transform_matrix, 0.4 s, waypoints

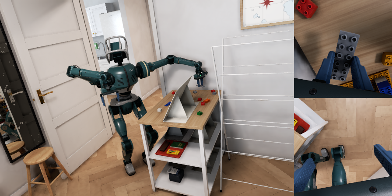R 409 -255 997, 0 0 -100, 0 -100 0, 110. L 307 692 852, 0 1 -100, 6 -100 -1, 31. Base. Camera 1990 -620 1531, -87 37 -33, 44 88 -17
right matrix: 1.000 -0.002 0.001 0.409 -0.002 -1.000 0.000 -0.255 0.001 0.000 -1.000 0.997; gripper: 0.110
left matrix: 0.998 0.057 -0.003 0.307 0.057 -0.998 0.014 0.692 -0.002 -0.014 -1.000 0.852; gripper: 0.031
base: 0.000 0.000 0.000

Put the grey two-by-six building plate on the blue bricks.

left matrix: 0.919 -0.395 -0.002 0.285 -0.395 -0.919 0.006 0.612 -0.004 -0.005 -1.000 0.888; gripper: 0.000
